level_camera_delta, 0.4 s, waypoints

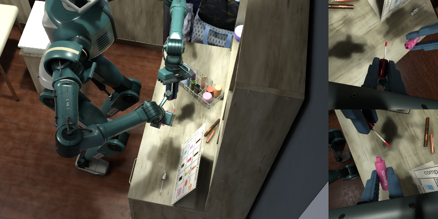R 13 1577 908, 22 89 40, 92 -6 -38, 16. L 42 1559 999, -5 89 -45, -84 -28 -46, 16. Base. Camera 1722, 1 86 52, 100 -1 0

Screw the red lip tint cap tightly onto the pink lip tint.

R553516566534475458484 L522444586531458510484 B500500500
